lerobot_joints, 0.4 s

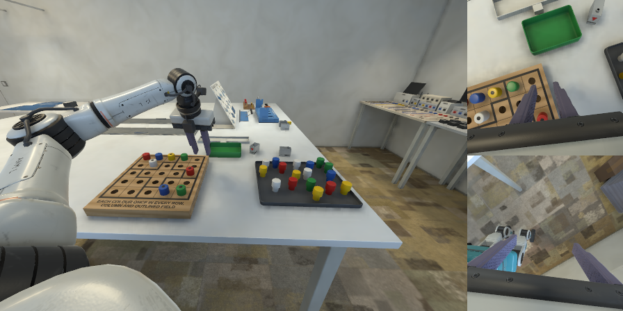R joints 2 139 25 95 -36 104 -158, 328 -339 275, 0 0 -100, 0 -100 0, 128. L joints 135 80 -118 92 -96 92 41, 466 557 91, 29 19 -94, 54 -84 0, 38. Torso joints 378. Base. Head 45 28. Camera 135 64 376, 63 62 -46, 70 -71 0
{"right_j1.pos": 2.4, "right_j2.pos": 139.4, "right_j3.pos": 24.7, "right_j4.pos": 94.7, "right_j5.pos": -36.3, "right_j6.pos": 104.4, "right_j7.pos": -157.7, "right_grip.pos": 100, "left_j1.pos": 135.2, "left_j2.pos": 80.2, "left_j3.pos": -117.8, "left_j4.pos": 91.9, "left_j5.pos": -96.0, "left_j6.pos": 91.8, "left_j7.pos": 41.4, "left_grip.pos": 30, "t1.pos": 377.9, "forward.pos": 0.0, "left.pos": 0.0, "turn_left.pos": 0.0, "pan.pos": 44.6, "tilt.pos": 27.7}

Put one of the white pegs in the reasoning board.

{"right_j1.pos": 2.5, "right_j2.pos": 139.3, "right_j3.pos": 24.6, "right_j4.pos": 94.7, "right_j5.pos": -36.4, "right_j6.pos": 104.3, "right_j7.pos": -157.7, "right_grip.pos": 100, "left_j1.pos": 131.4, "left_j2.pos": 70.9, "left_j3.pos": -117.0, "left_j4.pos": 97.4, "left_j5.pos": -90.9, "left_j6.pos": 87.8, "left_j7.pos": 50.0, "left_grip.pos": 30, "t1.pos": 378.1, "forward.pos": 0.0, "left.pos": 0.0, "turn_left.pos": 0.0, "pan.pos": 44.6, "tilt.pos": 27.7}
